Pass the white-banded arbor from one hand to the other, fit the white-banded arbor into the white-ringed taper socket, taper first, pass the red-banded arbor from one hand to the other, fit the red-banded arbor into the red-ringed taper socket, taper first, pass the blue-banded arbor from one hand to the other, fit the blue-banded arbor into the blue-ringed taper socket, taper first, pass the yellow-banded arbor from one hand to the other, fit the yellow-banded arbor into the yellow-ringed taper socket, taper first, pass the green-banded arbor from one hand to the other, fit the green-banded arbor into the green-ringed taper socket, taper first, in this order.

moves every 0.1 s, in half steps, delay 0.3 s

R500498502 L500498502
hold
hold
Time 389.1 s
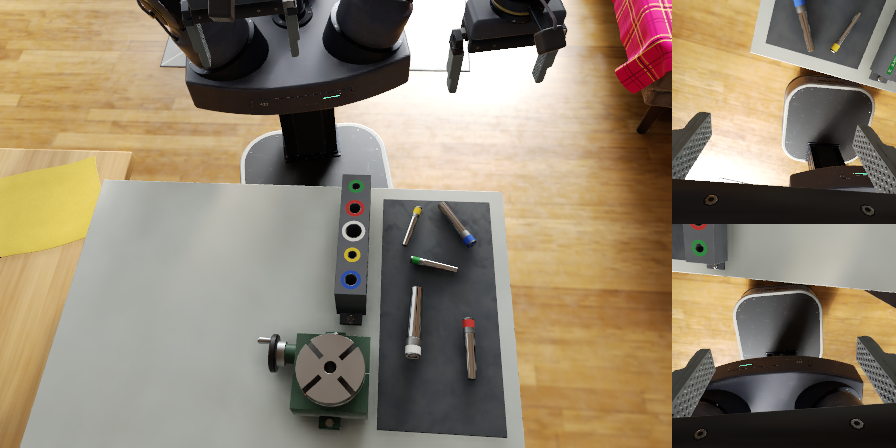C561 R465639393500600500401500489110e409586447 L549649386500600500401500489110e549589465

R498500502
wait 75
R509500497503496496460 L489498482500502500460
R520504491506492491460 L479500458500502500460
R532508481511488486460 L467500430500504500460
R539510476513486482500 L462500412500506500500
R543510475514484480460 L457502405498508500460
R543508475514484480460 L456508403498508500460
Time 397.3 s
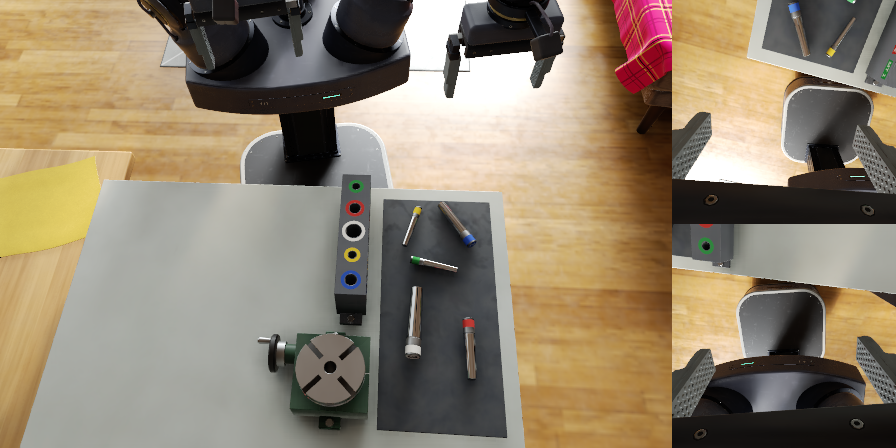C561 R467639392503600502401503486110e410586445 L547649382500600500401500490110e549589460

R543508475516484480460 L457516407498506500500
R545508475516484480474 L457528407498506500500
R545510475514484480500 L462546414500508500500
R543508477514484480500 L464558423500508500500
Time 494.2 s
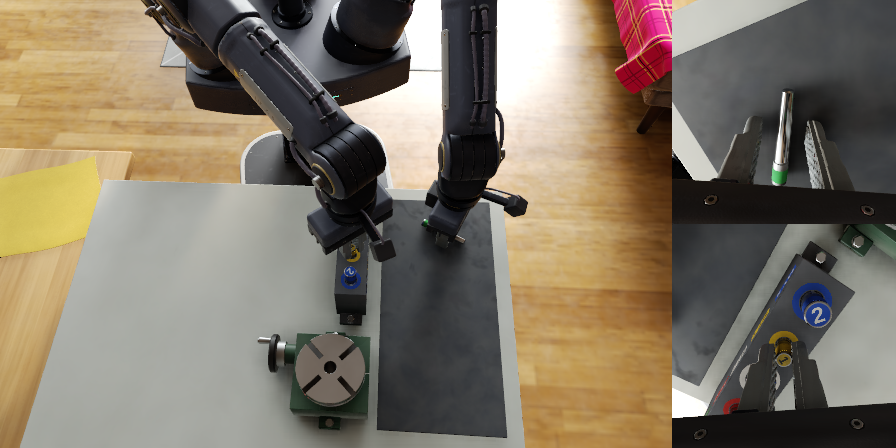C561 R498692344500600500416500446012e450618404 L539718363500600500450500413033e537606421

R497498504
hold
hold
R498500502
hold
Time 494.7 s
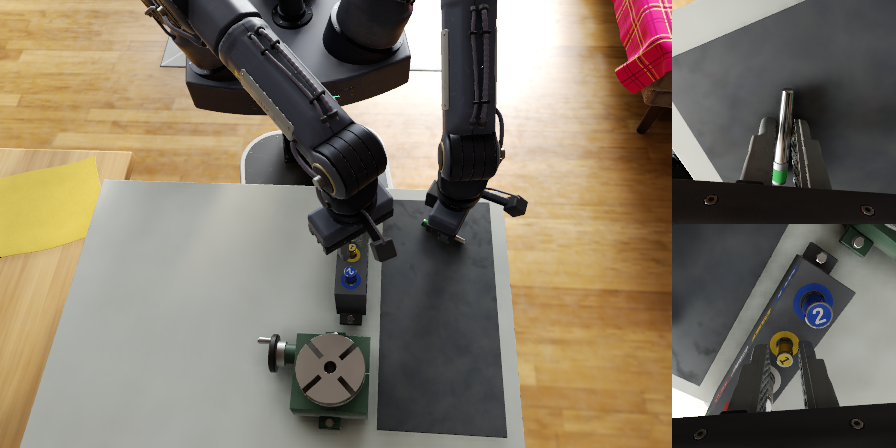C561 R498692344500600500416500446022e450618404 L539718363500600500450500413011e537606421

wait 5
L497500504
hold
hold
R500484502 L497484504
R500466502500500500504 L497468504
R501450508 L495450503503498507500
R501444516498498498500 L493444505506498513500
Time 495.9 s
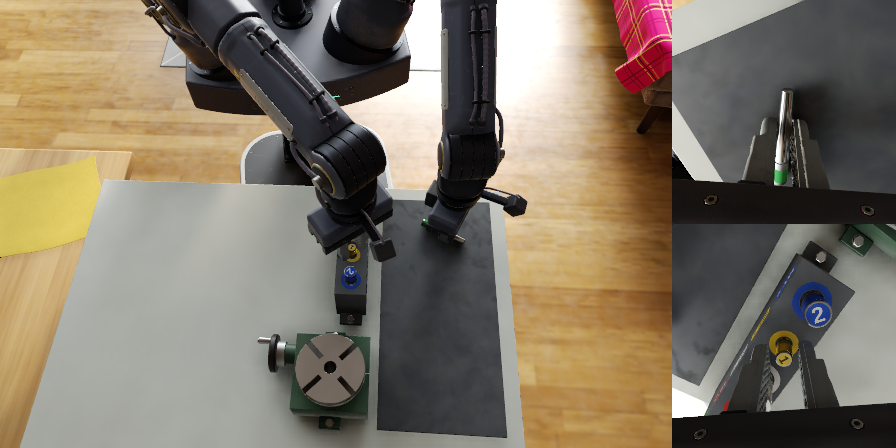C561 R498692344500600500416500446022e450618404 L539718363500600500450500413011e537606421

R504442533497496495500 L489444506510498524500
R507442552497494495500 L482450509513498531500
R510444561495494495500 L480454511514496535500
R512444563495492495500 L480454513514496535500
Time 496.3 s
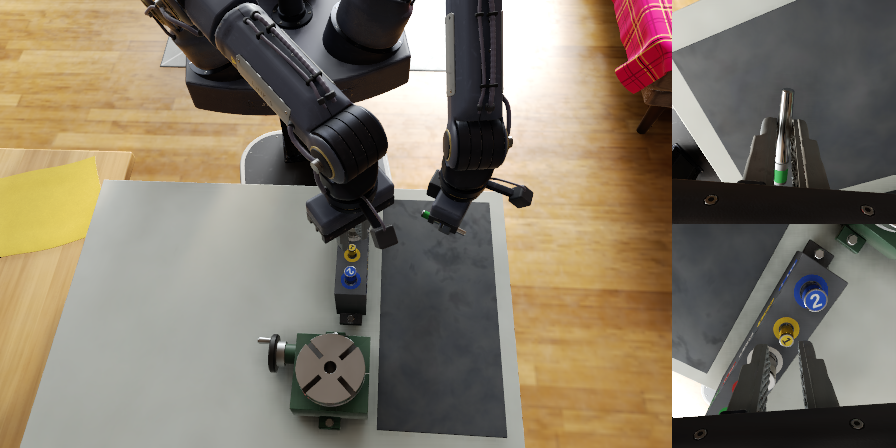C561 R498684345500600500416500446022e449615406 L538709363495600502451500413011e539603425

R509444564495492493500 L478454512514496537500
R509444566495492493500 L476452512514498537500
R511446567495494493500 L473454514514498537500
R511448567495494495500 L473456516514496535500
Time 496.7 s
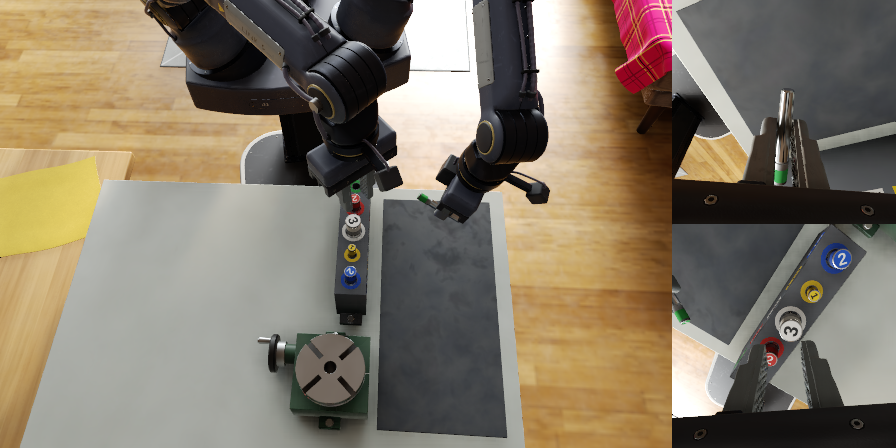C561 R501672356504600496418501442026e444604415 L535699365472595511453497412011e546604427

R513448567495492495500 L471456517516496535500
R513454565495492493500 L469456517516496535500
R511472553495494493500 L466458519514498535500
R508488538497496495500 L464460520514498537500
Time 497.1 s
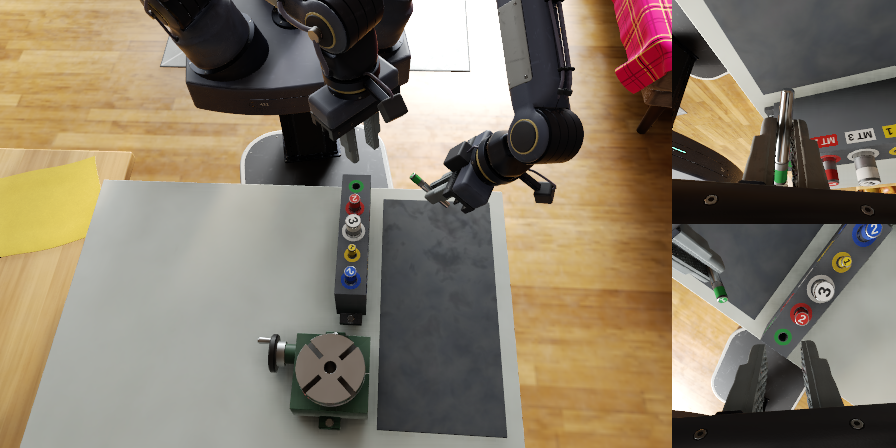C561 R504660372509599492422502437026e437594428 L529689368445581521457494410011e552608427

R505498521 L462464522514496537500
R501500508500498500500 L462468522514496535500
L461472524514496535500
L457474523514498535500
